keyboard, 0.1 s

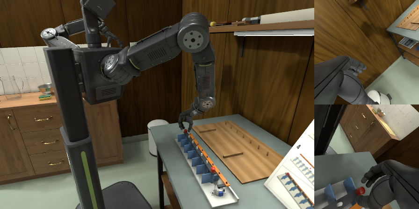R 123 430 765, 0 100 0, -67 0 74, 25, tips 13 21 105, 20 58 105, 5 58 106, -8 34 54, -18 34 49. L -297 79 1292, 0 100 -1, -99 0 -17, 81, tips 13 10 103, 18 -89 104, 3 -90 105, -11 -90 102, -24 -88 86. Camera 1310, -1 36 93, 100 4 0

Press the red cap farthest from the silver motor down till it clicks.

R> a3 r10 s1 z18 thumb 0 -6 0 index 0 6 0 middle 0 6 0 little 0 -1 1
